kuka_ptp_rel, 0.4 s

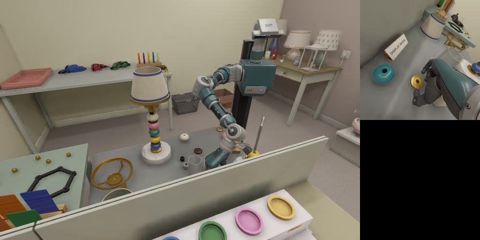R joints 93 34 -113 68 61 -72 113, 713 -274 31, 16 7 -99, 42 -91 0, 32, tips 15 14 112, 15 79 111, 6 44 74, -10 40 66, -21 39 59. Torso joints 531. Base. Camera 1259 -374 659, -85 -9 -52, -9 100 -1

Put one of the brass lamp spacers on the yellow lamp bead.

PTP_REL {A1 -2.37, A2 -0.43, A3 0.08, A4 -2.21, A5 -1.00, A6 2.07, A7 -0.02}
GRIP(33.8)
